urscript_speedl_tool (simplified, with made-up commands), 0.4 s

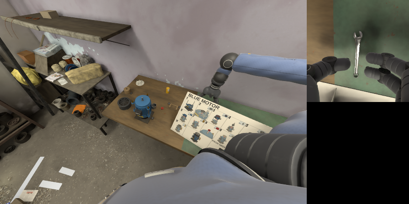R 408 648 537, -1 100 0, 91 1 -41, 26, tips 0 -25 159, 15 24 160, -15 23 160. Base. Head -20 49. Camera 711, 0 76 65, 100 1 0

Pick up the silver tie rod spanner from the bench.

speedl(in_tool([0.002, -0.002, 0.111, -0.02, 0.02, 0.00]), a=5)
rq_move(211)
set_thumb([0.000, 0.000, 0.000])
set_index([0.000, 0.000, 0.000])
set_middle([0.000, 0.000, 0.000])
set_base([0.000, 0.000, 0.000])
set_head([0.00, 0.00])
